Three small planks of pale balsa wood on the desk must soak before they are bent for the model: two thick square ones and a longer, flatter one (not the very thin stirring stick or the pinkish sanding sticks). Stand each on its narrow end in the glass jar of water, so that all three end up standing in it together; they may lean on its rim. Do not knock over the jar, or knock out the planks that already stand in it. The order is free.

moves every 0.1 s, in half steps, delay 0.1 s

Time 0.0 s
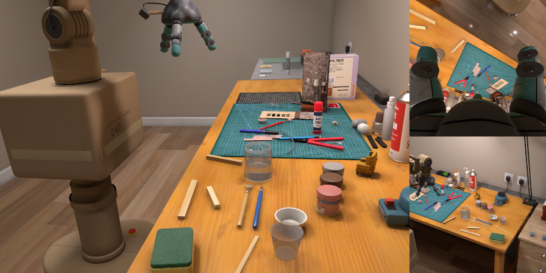C520 R482520483500600500520500598133t500420620i570540620m430540620e401412522

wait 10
R500506500
R500518500e502518499
R500534500e498536501
R500544500e500544500
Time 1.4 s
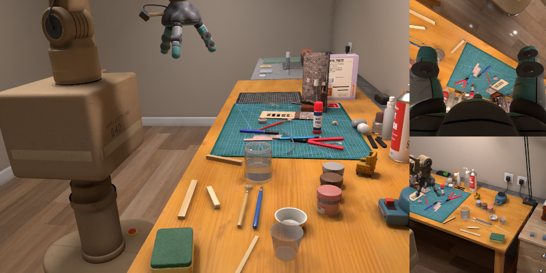C520 R482522483500600500520500598133t500420620i570540620m430540620e402413522

R500544500e502542499
R500536500e498540501
R500522500e493530503
Re496514501
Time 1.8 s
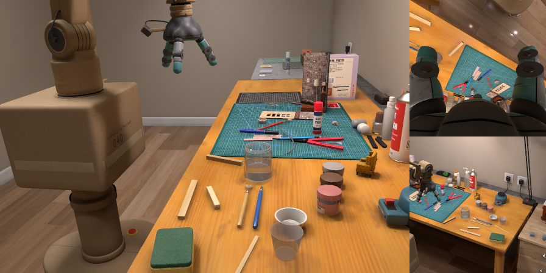C520 R482532483500600500520500598133t500420620i570540620m430540620e402423522

hold
hold
R501504489t500501500i499499500m501499500
R503510478t500505500i496498500m504498500
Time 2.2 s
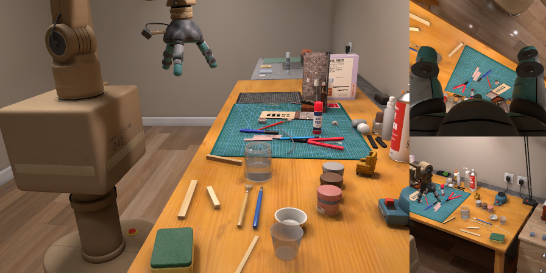C520 R482533483500600500520500598133t500420620i570540620m430540620e401425522

R505514465500498500500t500508500i493496500m507496500
R509518454500494500500t500510500i492495500m508495500
R512524444500492500500t500511499i491495499m509495499
R513528433500492500500t500511499i491495499m509495499
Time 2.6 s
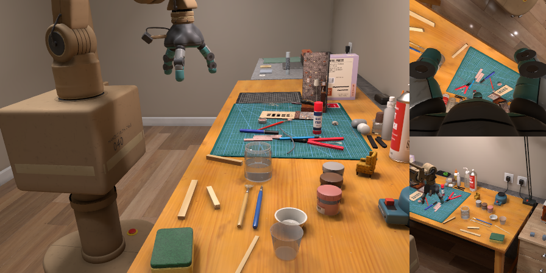C520 R484536476500600500517500599124t500427620i563536620m437536620e406426519

R514532428500490500500t500511499i491495499m509495499
R516536423498490501500t500511500i491495500m509495500
R514540422497490500500t500511500i490494500m510494500
R514540422499488498500t500512500i490494500m510494500
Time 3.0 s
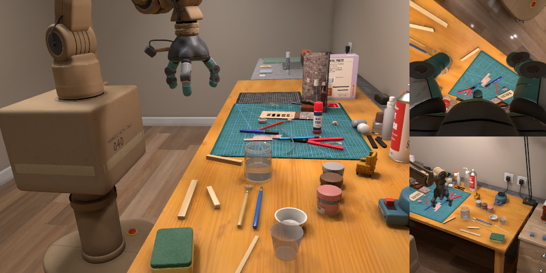C520 R487543460500600501510499599100t500441619i553530619m447530619e417430509

R514540422500488500500t500512499i490494500m510494500
R514540422498488501500t500512496i490494497m510494497
R516542423497490500500t500512493i490494494m510494494
R514542425499490498500t500511491i490494492m510494492
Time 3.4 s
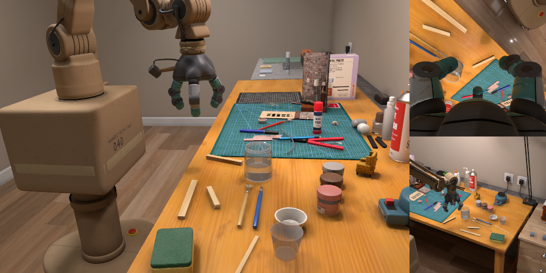C520 R490552443500600501501499600074t500454618i542524619m458524619e426438497

R514544425500488500500t500511493i490494492m510494492
R515546426500488500500t500511497i490494495m510494495
R514546428499490498500t500510499i490494497m510494497
R512542432497490500500t500500499i498499498m502499498
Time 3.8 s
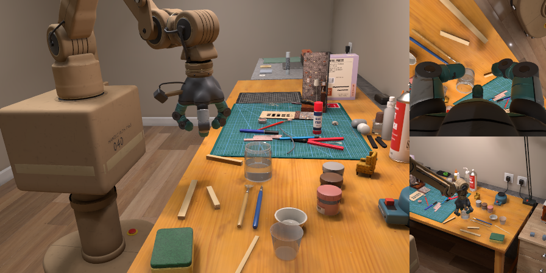C520 R494562426500600501492499600047t500468610i530517611m470517611e433449485

R511540437497490500500t500503498i495497497m505497497
R512538444500492500500t500502500i498499500m502499500
R508536450500492500500t500501500i499500500m501500500
R508532455499492498500t500501499i498499499m502499499
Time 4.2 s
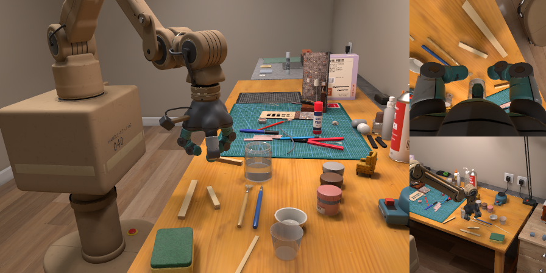C520 R497572412500600501485499599035t500472609i525514609m475514609e438460475

R507528464499494498500t500501500i499500500m501500500
R506526469498496501500t500500501i500500501m500500501
R504522476t500501500i499499500m501499500
R502518483499498498500t500503498i496498498m504498498
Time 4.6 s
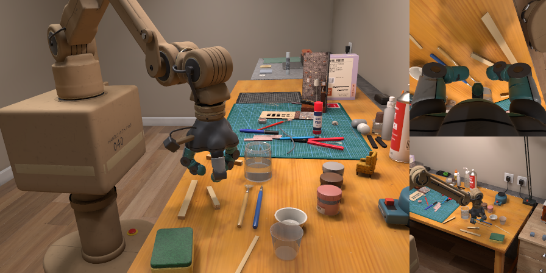C520 R498579403500600500480500598034t500473609i524514609m476514609e440469470

R501512489t500501500i499500500m501500500
R501508494500500500500
Rt500501500i499499500m501499500
Rt500500501i500500501m500500501
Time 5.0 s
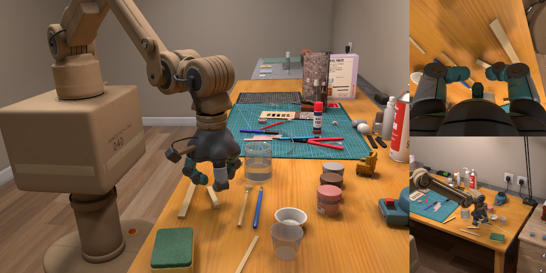C520 R499582401500600500479500598030t500475609i522513609m478513609e441473468

Rt500501499i498499499m502499499
Rt500500501i500500501m500500501
R500502500
R501516502
R501530502
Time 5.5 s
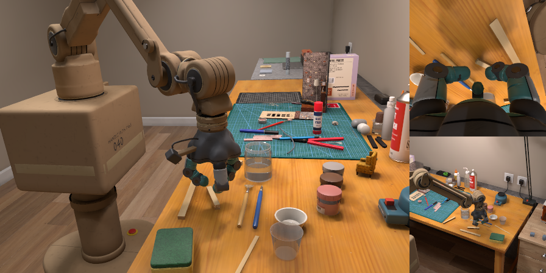C520 R499583401500600500479500598029t500475610i522513609m478513609e441473468

R503538500
R500540500
R500534500
R500526500
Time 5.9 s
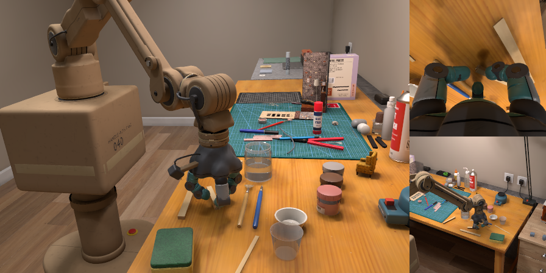C520 R499591401500600500479500598030t500475610i522513610m478513610e443478466

R498518501
R498512501
R500506500
hold
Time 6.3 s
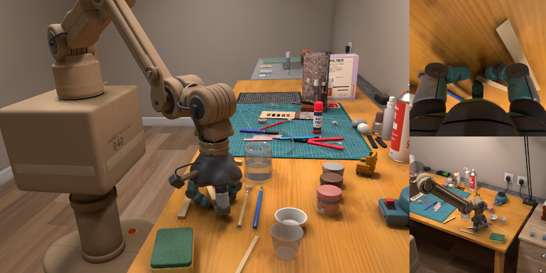C520 R499595401500600500479500598030t500475610i522513610m478513610e444481465

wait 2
Rt500504500i497498500m503498500
Rt500505500i496497500m504497500
Rt500505500i495497501m505497501
Rt500506500i494497503m506497503
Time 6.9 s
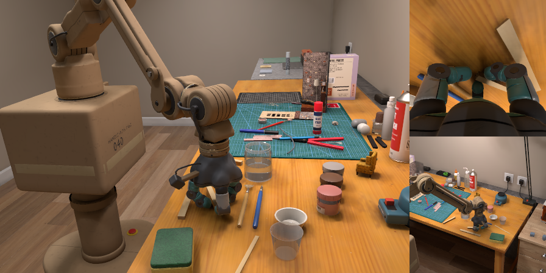C520 R499595401500600500479500598024t500478610i520511610m480511610e444482465

Rt500506500i494497502m506497502
Rt500506499i494497500m506497500
Rt500506499
Rt500505500i499500500m501500500
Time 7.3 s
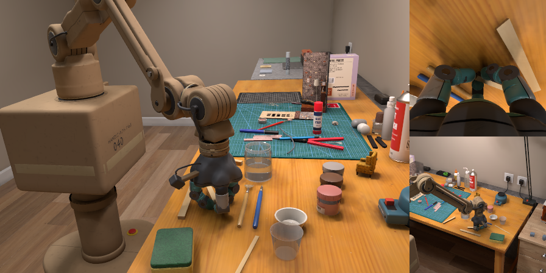C520 R499595401500600500479500598012t500485610i515509613m485509613e444482465

Rt500505500
Rt500504499
Rt500500499i498499498m502499498
Rt500501498i496497496m504497496
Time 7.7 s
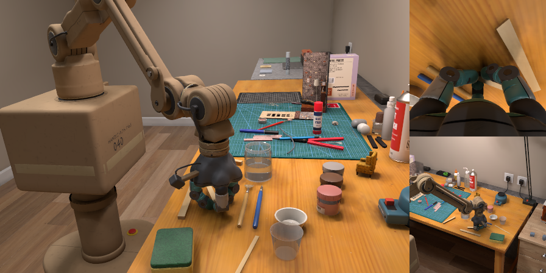C520 R499595401500600500479500598009t500490610i515509613m485509613e444481465

Rt500502497i493496494m507496494
Rt500503497
Ri493496494m507496494
hold
Rt500501500i492496494m508496494
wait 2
R500488503t500501499i492496493m508496493
R500476503494502499500i492496493m508496493
R501466507487506500500i492496493m508496493
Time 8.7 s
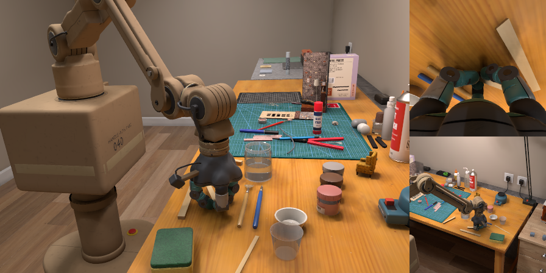C520 R499594401500600500479500598008t500491608i515508613m485508613e444481465

R503458513478510502500i492497493m508497493
R506448521470514504500i492497493m508497493
R510440528463518504500i492497493m508497493
R511436532460520504500i492497493m508497493
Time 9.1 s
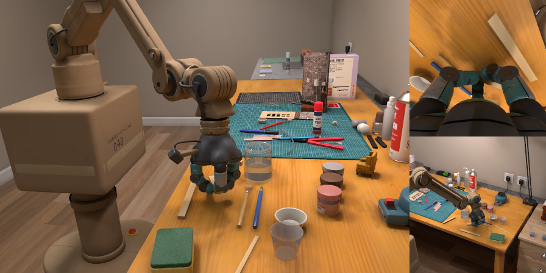C520 R500585403498599484486515598008t500491608i515508613m485508613e443470472

R512438537460520504500t500500501i492497493m508497493
R514440540458520505500i492497493m508497493
R515442542458520505500i492497493m508497493
R518444545458522505500i492497493m508497493
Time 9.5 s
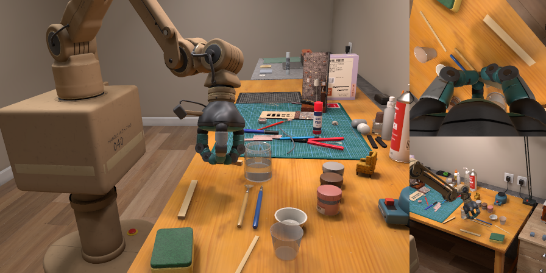C520 R503571411491589456500544590008t500491608i515508613m485508613e445459484

R521446545458522505500i491497493m509497493
R523448545458520505500i491497493m509497493
R525450544458520505500i491497493m509497493
R529456543461520506500i491497493m509497493
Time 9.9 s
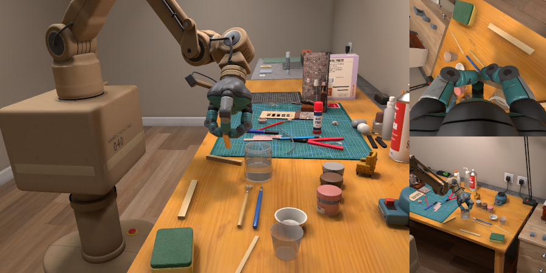C520 R507559421480571433511570571008t500490609i515508613m485508613e449456495

R533464538464518506500i491497492m509497492
R534474529468516505500i491497492m509497492
R532486521474514503500i491497492m509497492
R529498510481510502500i491497493m509497493
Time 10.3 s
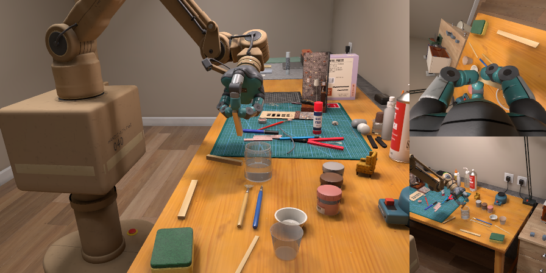C520 R513551429468550420517586547008t500490609i515509613m485508613e456460502

R525506503487506503500i491497493m509497493
R519508498i491497493m509497493
R510508497497502500500i491497492m509497492
R503504498i491497492m509497492
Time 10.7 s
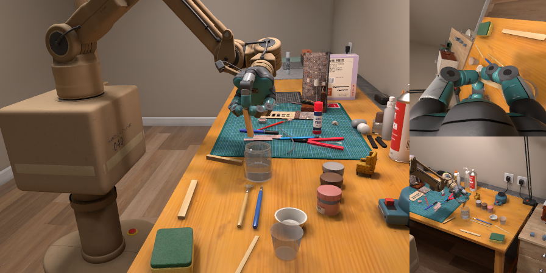C520 R519551430463542417518591538008t500490609i515509613m485508613e461467503

Ri491497492m509497492
Rt500499500i491497492m509497492
Ri491497492m509497492
R500502500i491497492m509497492
R501512502500500503500i491497492m509497492
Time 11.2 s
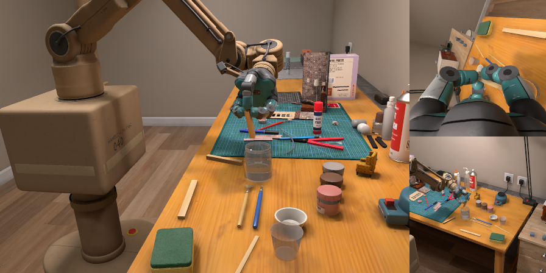C520 R519552430463541417518591537009t500490609i515509613m485508613e462468503

R501522502i491497492m509497492
R502532503i491497492m509497492
R502538506i491497492m509497492
R503540507i491497492m509497492
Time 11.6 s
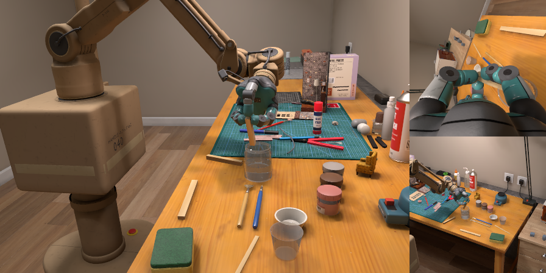C520 R520558431462540417517592537009t500489609i515509613m485508613e464472502

R502538509i491497492m509497492
R502536509i490497492m509497492
R505532509i490497492m509497492
R503524507i490497492m509497492
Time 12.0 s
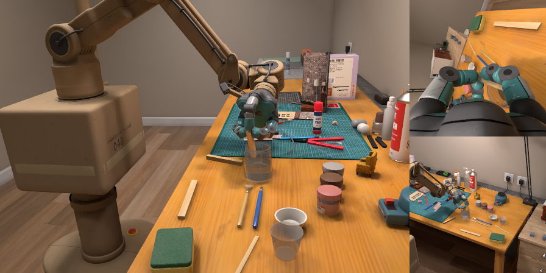C520 R521566432462540417517592536009t500489609i515509613m485509613e467478502

R501514504i490497492m509497492
R500506503i490497492m509497492
Ri490497492m509497492
Ri490497492m509497492
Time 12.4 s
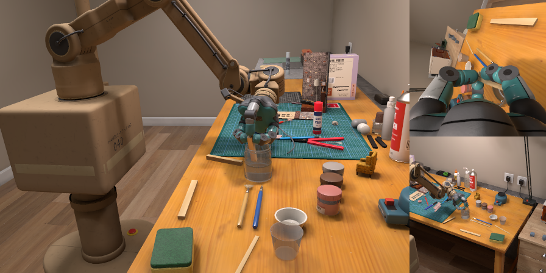C520 R521569433462540417517591537009t500489609i515509613m485509613e468481502

Ri490497492m509498492
Ri490497492m510498492
Ri490497492m510498492
Ri495499496m505499496
Ri499500500m501500500
Rt500499500i501500500m499500499
Ri502501499m498501498
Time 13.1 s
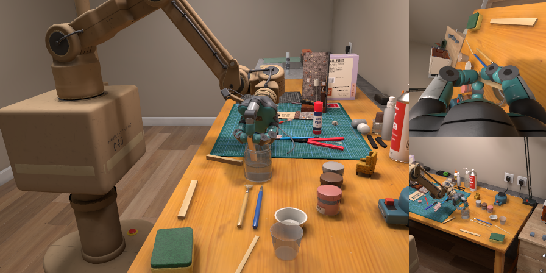C520 R521569433462540417517591537009t500489609i515509613m485509613e468481502

Rt500498500i502501497m498501497
Rt500498500i503502497m497502497
Rt500494500i505503498m495503498
Rt500489500i506504499m494504499
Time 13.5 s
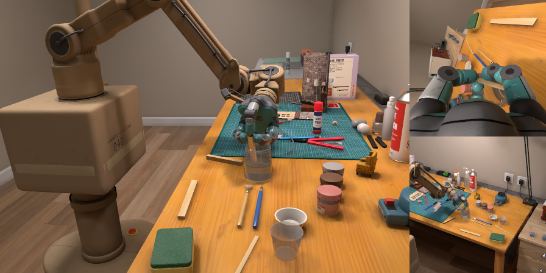C520 R521569433462540417517591537013t500488609i516510611m483510610e468481502

Rm496503500
Rt500493501i502501500m498501501
Ri499500500m500500501
Rm501499500
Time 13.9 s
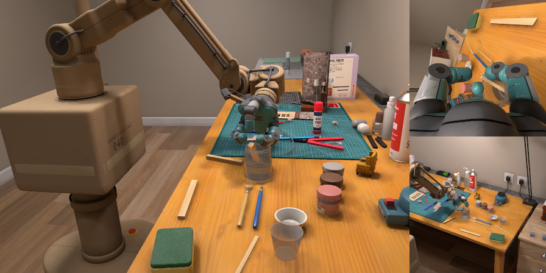C520 R521569433462540417517591537027t500478609i522513610m478512609e468481502

hold
hold
R497492510500504497500t500498500i501501500m499501500
R495484519502508493500
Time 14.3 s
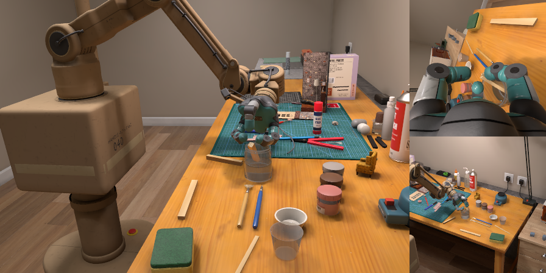C520 R521569433462540417517591537026t500477610i520512610m479512610e468481502

R490482526506518485500
R484484528507528477500
R479486532509532473500
R476488534510536471500
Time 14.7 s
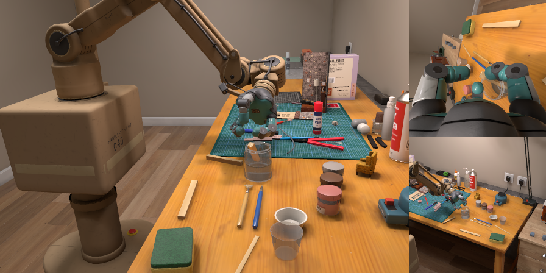C520 R519566439457548423532587536029t500475610i522512610m478513610e467476504

R473490534509538470500
R473492534509538470500
R471492534511538468500
R469494535512536470500
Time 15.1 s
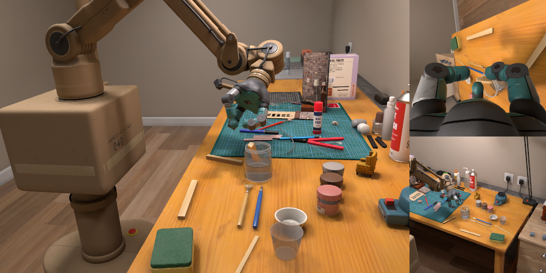C520 R514564446451563440560575529030t500475610i522513610m478513610e462468504

R471498534512536470500
R471502534511538468500
R469504532511538468500
R468506531511538468500
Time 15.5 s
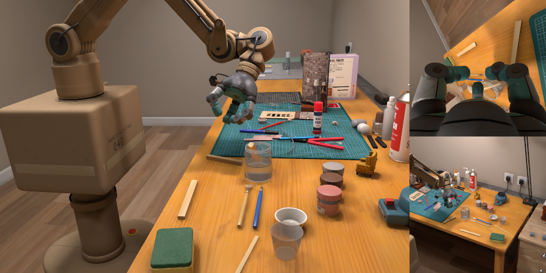C520 R507563454453579459582556514030t500475610i522513610m478513610e456459504

R469512532511538468500
R471516531511538468500
R473520527511536468500
R474524526511536468500
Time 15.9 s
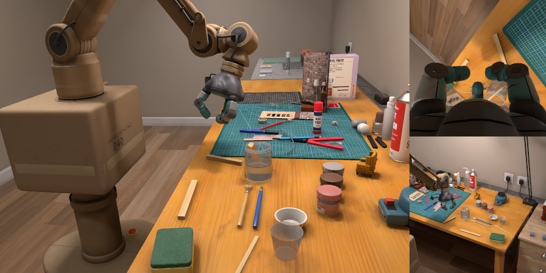C520 R501566461464591477593535492030t500475610i522513610m478513610e448451503

R476530522511538468500
R481534518512536470500
R487534513509532473500
R489532509508528475500
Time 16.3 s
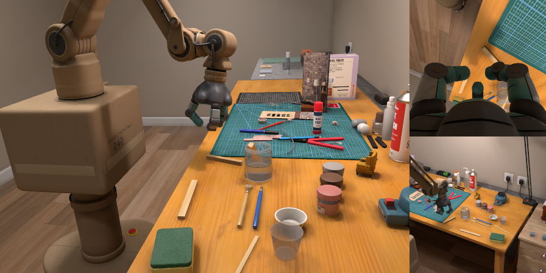C520 R496573466483598492593514467030t500475610i522513610m478513610e443448501

R492530506508524481500
R497526502506518485500
R498520501503512490500
R497514500501506494500
